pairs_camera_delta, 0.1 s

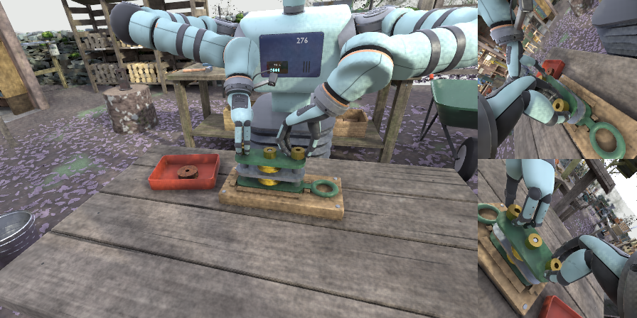R 13 -28 547, 5 86 51, -9 51 -86, 24, tips 14 21 104, 18 58 105, 3 58 105. L 127 -16 515, 7 87 49, 89 17 -42, 24, tips 14 -21 104, 18 -58 105, 4 -58 105. Base. Camera 377, -7 -86 -50

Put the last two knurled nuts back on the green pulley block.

R: position x=-1 y=-1 z=+0 rotation rx=-1.4 ry=-22.6 rz=-13.7 grip=+5 thumb thumb_x=-1 thumb_y=-3 thumb_z=+0 index index_x=+0 index_y=+3 index_z=+0 middle middle_x=+0 middle_y=+4 middle_z=+0 | L: position x=-1 y=+0 z=-1 rotation rx=-1.7 ry=-22.8 rz=-13.4 grip=+5 thumb thumb_x=+1 thumb_y=+3 thumb_z=+0 index index_x=+0 index_y=-3 index_z=+0 middle middle_x=+0 middle_y=-3 middle_z=+0 | base forward=+0 left=+0 turn_left=+0.0
